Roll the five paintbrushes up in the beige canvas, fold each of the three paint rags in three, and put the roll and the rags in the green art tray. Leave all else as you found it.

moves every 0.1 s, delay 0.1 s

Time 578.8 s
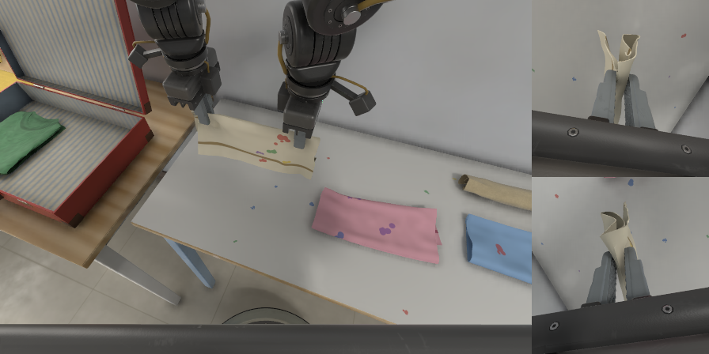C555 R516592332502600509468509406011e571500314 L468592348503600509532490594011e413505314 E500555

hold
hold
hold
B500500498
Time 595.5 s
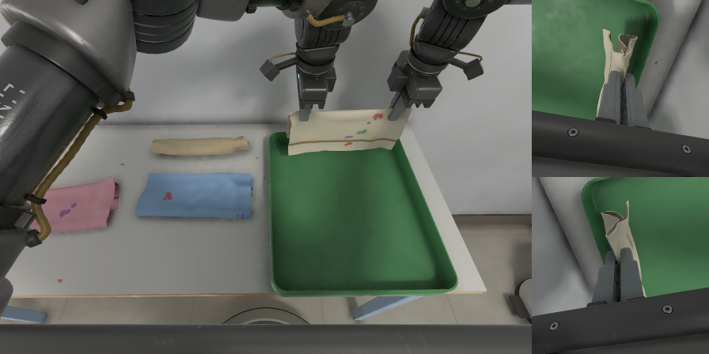C555 R571600359500599510501510401004e609510307 L520599358500599511498489599003e471519314 E500555

R499516501e498506504 L499516501
R500522501e498511506 L500522501
R500522502e501516506 L500522502
R500521501e505521506 L500521501
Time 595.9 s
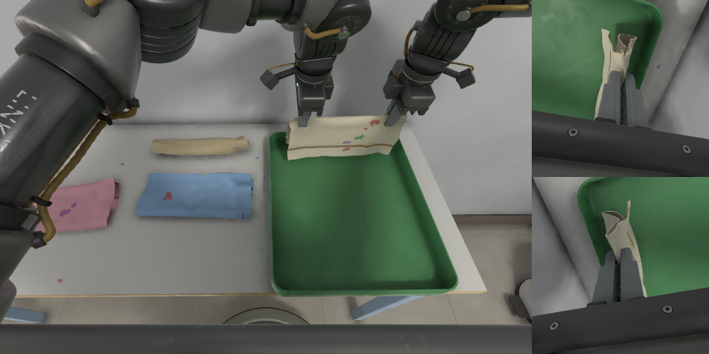C555 R571606360500599510502510401004e609514309 L520606359500599510498490599003e471523315 E500555

R500520500e504520506 L500520500
R500516496 L500516496
R500512493 L500513493
R500509490 L500509490
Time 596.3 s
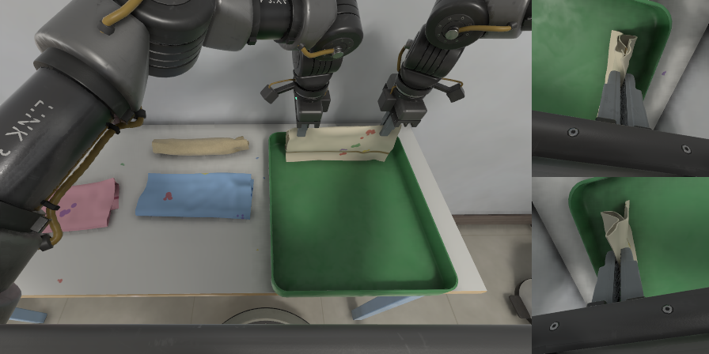C555 R571613359500599510501510401004e610520311 L520613358500599511499489599003e471527317 E500555

R500509489 L500508489
R500510487501500500500 L500509487501500500500
R500510486502500500500 L499510486
R500510484503500500500 L500510485502500500500
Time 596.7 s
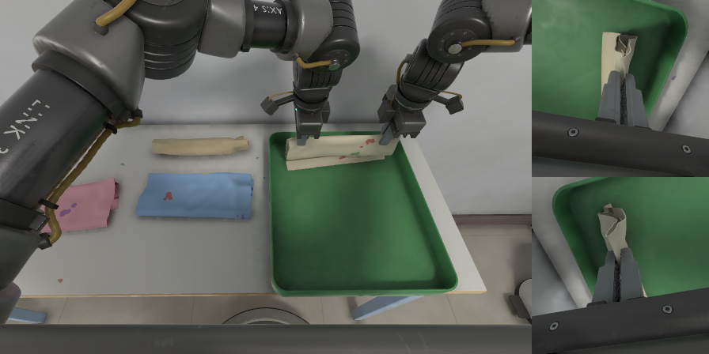C555 R571617355500599511501511401004e612522310 L520617354500599512499488599003e469528318 E500555

R500510484 L500510485502500500500
R499509486502500500500 L500510486502500500500
R500510488 L500510487502500500500
R500510489502500500500 L500510488
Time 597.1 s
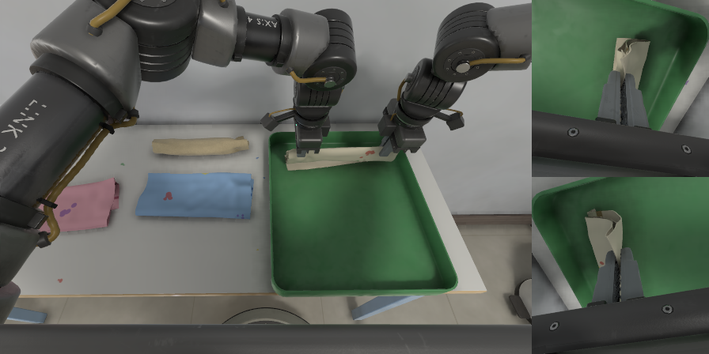C555 R571620349500599515501515401004e616524309 L520621348499599514499486599003e467530319 E500555

R500510489 L500510489502500500500
R500510488502500500500 L500510489
R500510488502500500500 L500510488502500500500
R500512489502500500500 L500512489502500500500e500502500
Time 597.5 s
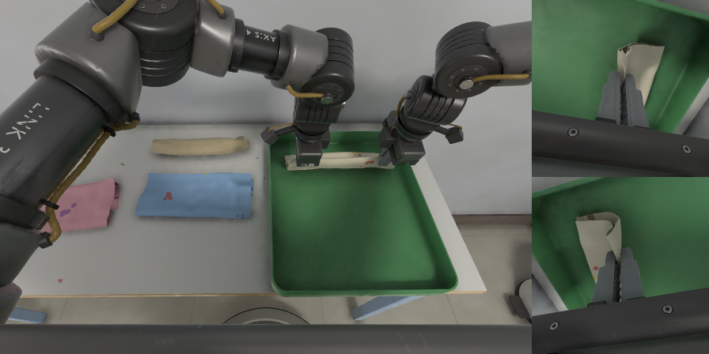C555 R571625345500599517501517401004e618527308 L520625344499599516499484599003e466532320 E500555

R500513489502500500500e503506500 L500513489503500500500e501503499
R500514489502499500500e502507500 L500514489
R500515489503499500500e502508500 L500515489503500500500
R500516489504500500500e505512499 L500517489504500500500
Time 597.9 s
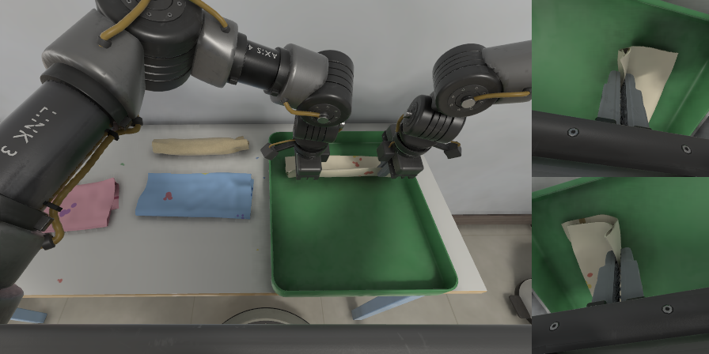C555 R571630340500598520502520402004e620530307 L520631339499598520499480598003e467535320 E500555

R500517490504500500500e506518499 L500517490504500500500
R500511493503500500500e505515499 L500511493503500500500
hold
hold
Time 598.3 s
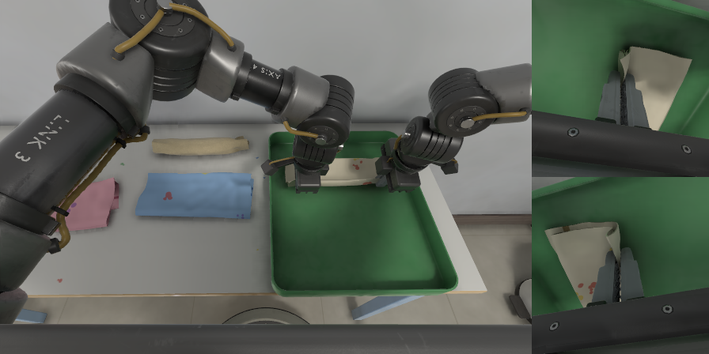C555 R571635337500597524501524403004e621535307 L520635336500597524499476597003e468537320 E500555

hold
hold
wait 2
R500501501
hold
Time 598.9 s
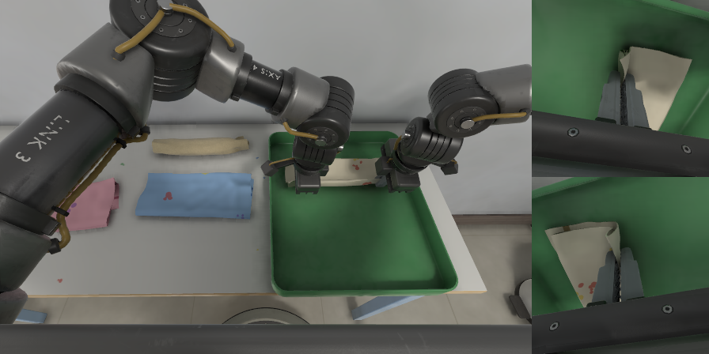C555 R571635337500597524501524403004e621535307 L520635336499597524499476597003e468537320 E500555

hold
hold
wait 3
R500500498499500500510 L500500498498500500510
R500500496498500500514 L500500496497500500515
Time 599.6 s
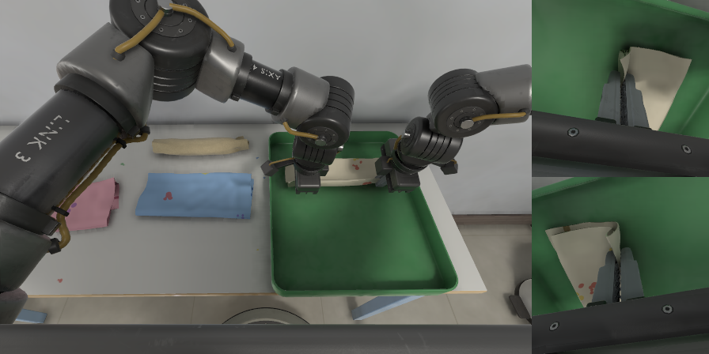C555 R571635337500597524501524403004e622535307 L520635336500597524499476597003e468537320 E500555

R499500494497500500500 L500500495496500500500
R499500494496500500513 L500500494497500500521
R499499494496500500500 L500500494497500500500
R500499495497500500510 L500499494497500500509
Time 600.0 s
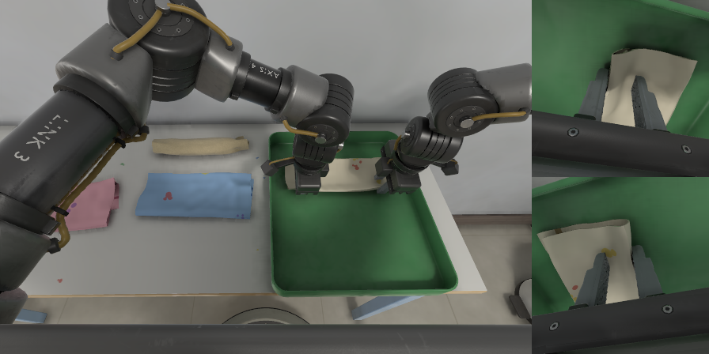C555 R571635335500598519501519402027e621535307 L520635334499598519499481598027e468538320 E500555

R500499495497500500500 L500499495496500500500
R500500494496500500509 L500499495496500500509
R500499494496500500500 L500500494496500500500
R500499494496500500509 L500500494497500500510
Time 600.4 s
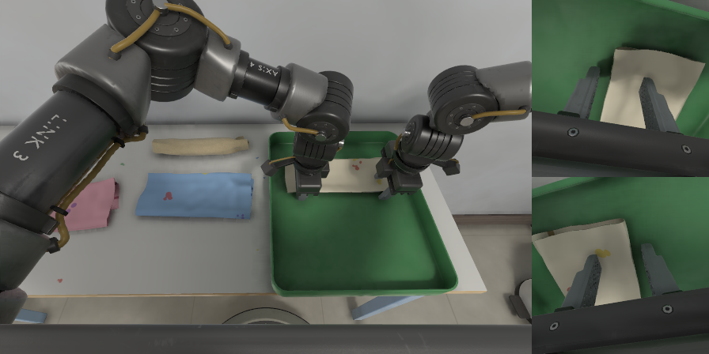C555 R571635333500599514501514401046e621535307 L520635332500599514499486599045e467538320 E500555

R500499495497500500500 L499499494497500500500
R500500495497500500500 L499499495497500500500
L500500497
hold
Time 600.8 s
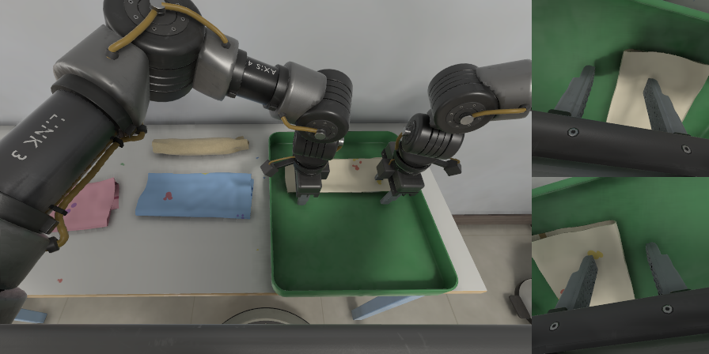C555 R571635331500599511501511401055e621534307 L520634330500599511499489599055e466538321 E500555

L500500499
hold
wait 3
L499500501
hold
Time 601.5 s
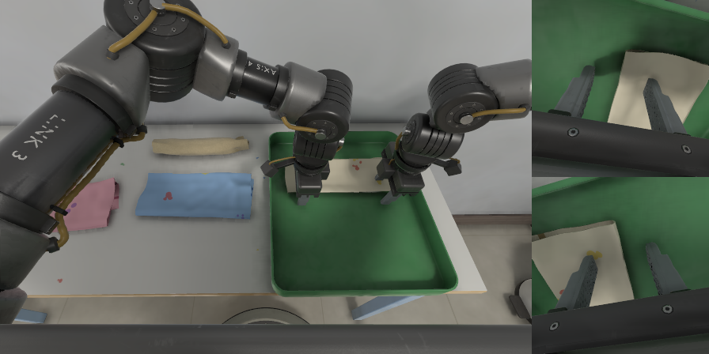C555 R571635331500599511501511401055e621534307 L520635330500599511499489599055e466538321 E500555

hold
hold
R500486499 L500487500
R500473500 L500474500
R500464500 L500464500
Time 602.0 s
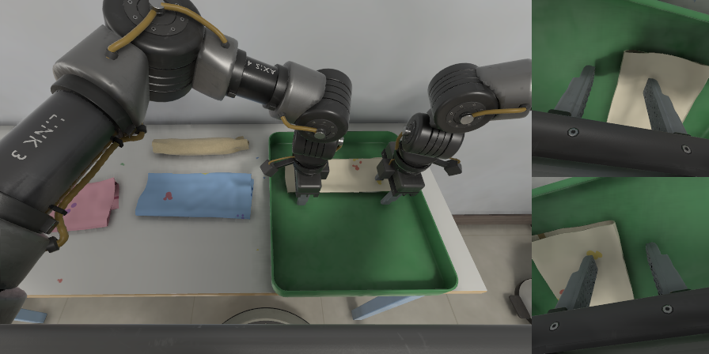C555 R571634331500599510501510401055e621533307 L520634330499599511499489599055e466537320 E500555

R499465499 L499465499
R500466499e499474492 L500465500
R497468501499500500503 L498468501
R485478506 L484478506499500499500
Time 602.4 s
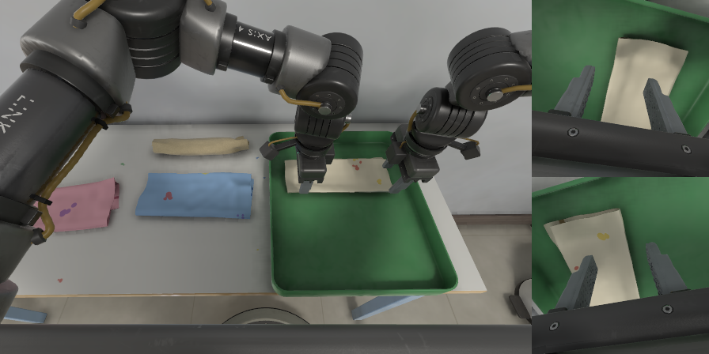C555 R571620331500599511501511401055e622524304 L520620330500599511499489599055e464528320 E500555

R470488512500500501504 L468488511499500498504e464487507
R460496517500500502500 L457496517e454492509
R457496518499500502500 L454497518500500498506
R460496516499500502500 L456497516499500498500
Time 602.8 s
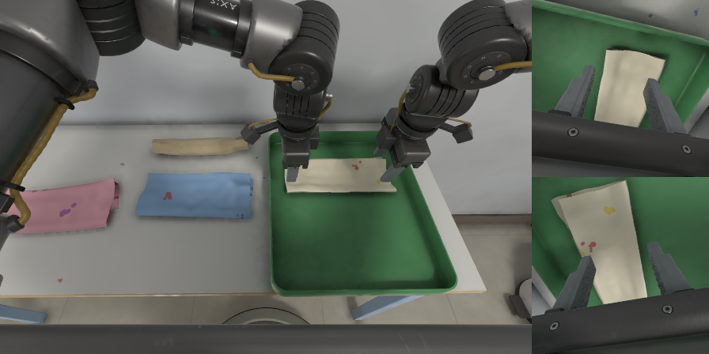C555 R560613336498599510501510401059e612519310 L508613335502599510499490599061e448522322 E500555

R461496515500500503504 L458496515499500498500
R461496516 L458496515499500498500
R459496516500499503500e466499515 L457496516500500498504
R459496517e465498514 L456496517500500498500
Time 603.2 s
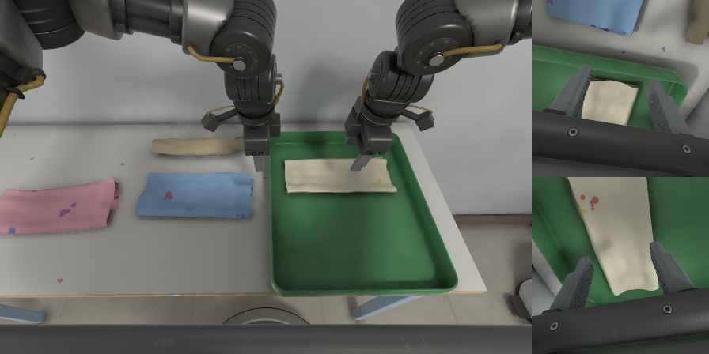C555 R544612342495599510501510400063e598519316 L491612341505599509498491600065e429522323 E500555

R459496516500500502505e466499512 L456497516500500498500
R460496516500500503500e466501511 L457497516500500498500
R460496516e466500509 L457496516500500498504
R461497516500500502500 L458495517499500498500
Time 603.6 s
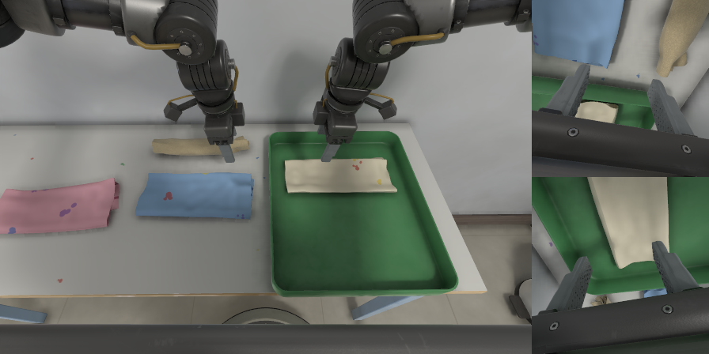C555 R528611348492599509501509400068e585519321 L474611347508599509498491600069e412522321 E500555

R460498516500500502504 L457497516499500498500
R462502517499500502500 L459503516e469501490
R463508517 L461509516499500500505
R464512517499500501500 L463512517
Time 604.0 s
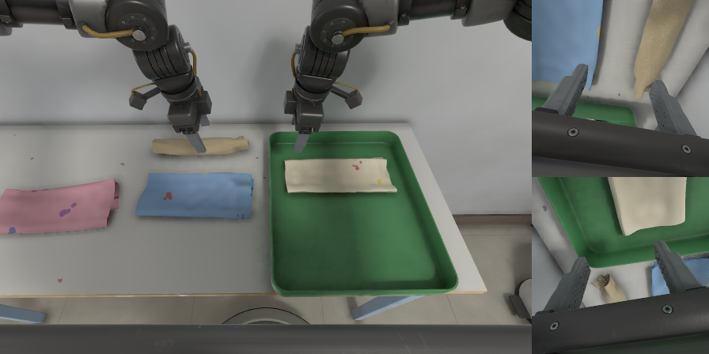C555 R513610354490599508501508400072e571521324 L458610353510599509498492600074e401523317 E500555

R464513517499500500504 L462513518498500500500
R464513517499500500500 L462513518
R464513517499500500500 L462512517499500500504
R464513517499500500500 L462512516499500500500
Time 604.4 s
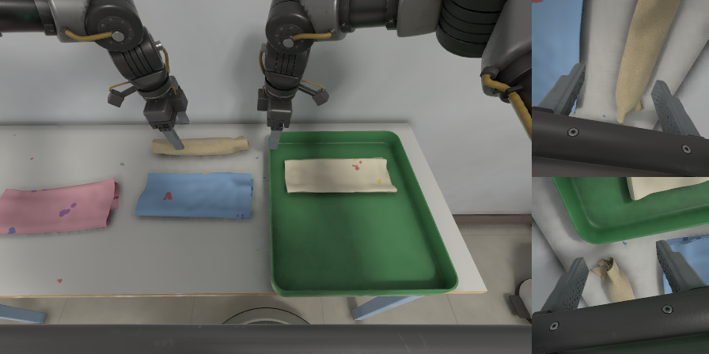C555 R499616361490599505501506400076e553528325 L443615360511599506499494600078e394527315 E500555

R465512517499500500504 L463512517498500500500
R465513517499500500500 L463513517e495506499
R467512516 L465512516499500500500
R477507511 L476508510
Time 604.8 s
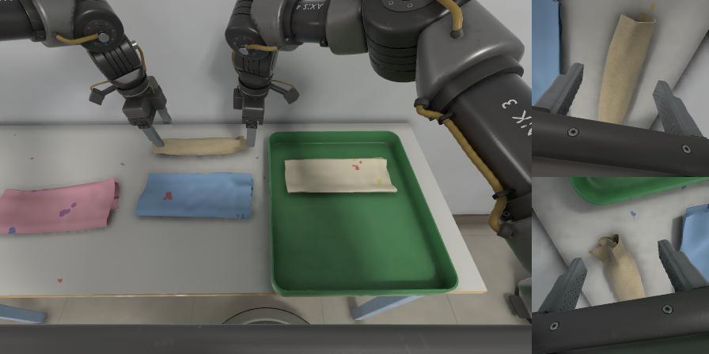C555 R487620367490599503501503400080e538533322 L430620366511599504499496600078e391529314 E500555

L490503504
R500500501
hold
hold
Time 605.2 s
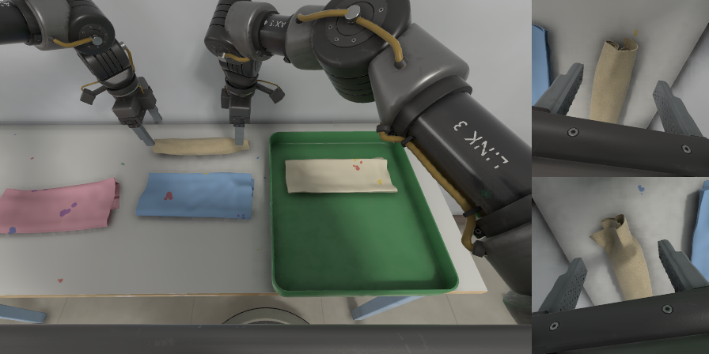C555 R481622369490599504501504400080e528538319 L424622369511599504499497600078e391531314 E500555

R499500500
R499501500 L499501500
R499510500499500500500 L500510500
R500520501 L500519501499500500500
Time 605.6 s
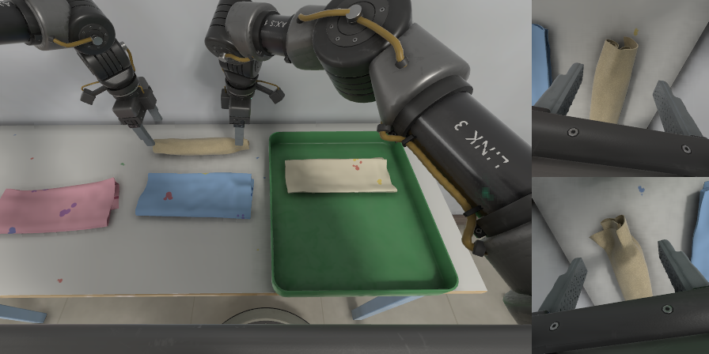C555 R481622369490599504501504400080e527539319 L424622369511599504499496600078e391531314 E500555

R500527501 L501527501
R501527502 L501528502499500500500
R500527501499500500500 L501527501
R500525501 L500524501
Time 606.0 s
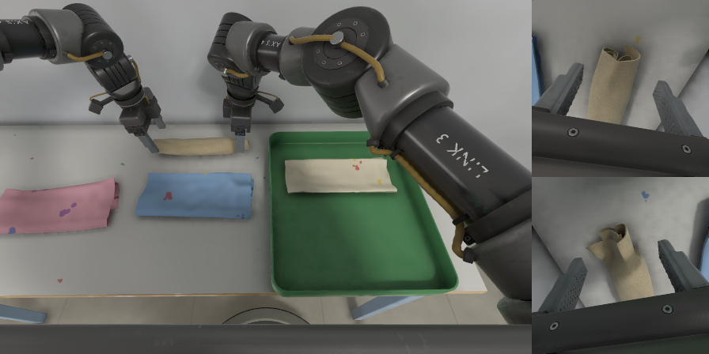C555 R481631370490599503501503400080e525545319 L424631369511599502499498600078e392536316 E500555

R500516501 L500516500
L500507500500500500500
R501500500 L500501500
hold
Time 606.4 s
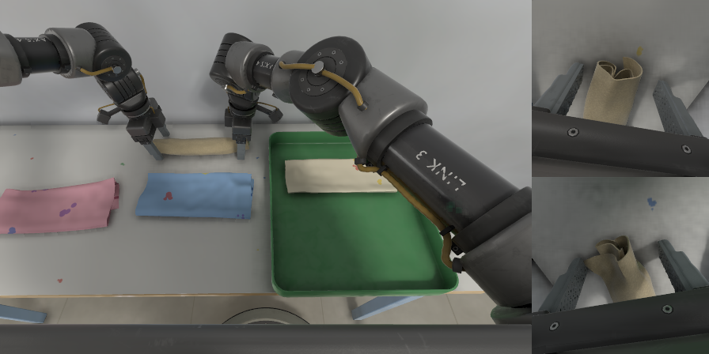C555 R481638370490599501501502400080e523551317 L424638369511599502499498600078e393541317 E500555

hold
R500500500500500500496 L500500500500500500496
hold
L500499500500500500496
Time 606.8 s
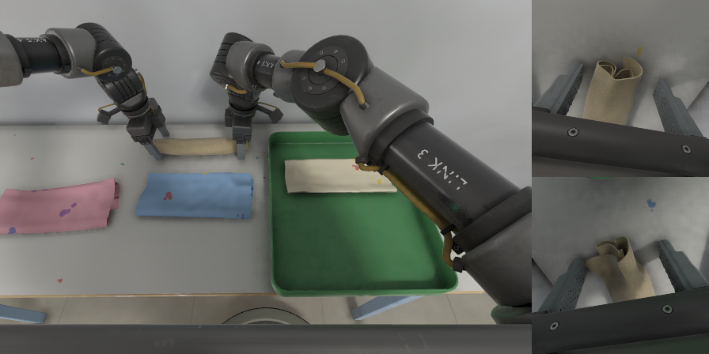C555 R481638370490599502501502400080e523551318 L424638369511599502499498600074e393541317 E500555

R500500500500500500496
L500499500500500500497
R500500500500500500496
hold
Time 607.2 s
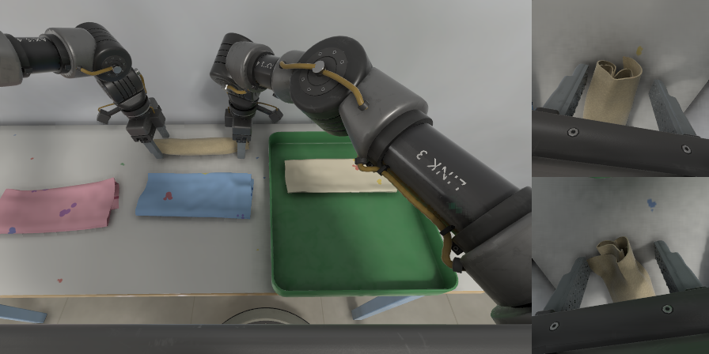C555 R481638370490599501501502400072e522551318 L424638369511599502499498600068e393541317 E500555

R501499500500500500496 L500500500500500500496
hold
R500500500500500500496 L500500499500500500496
hold
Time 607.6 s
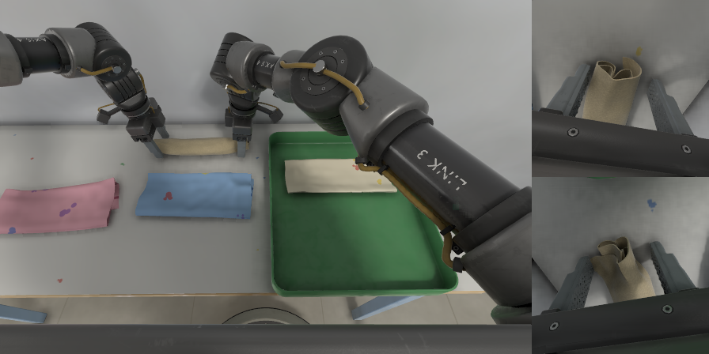C555 R481638370490599501501502400060e522551318 L424638369511599502499498600060e393541317 E500555

R500500500500500500497 L500500500500500500496
hold
R500499500500500500496 L501500500500500500496
hold
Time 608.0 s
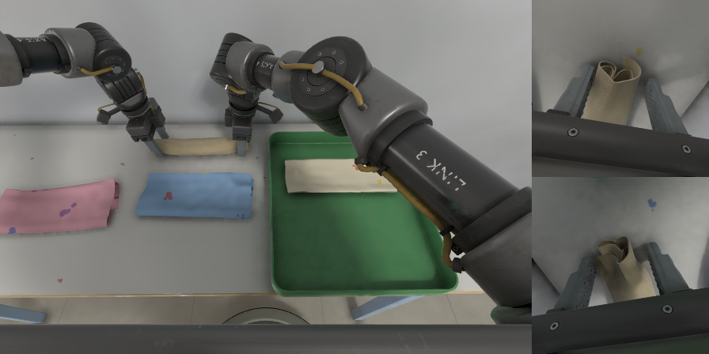C555 R481638370490599501501502400053e522551318 L424638369511599502499498600052e393541317 E500555

R500500499500500500496 L500499500500500500496
L500499500
R501500500500500500496 L500499500500500501497
Re502495502
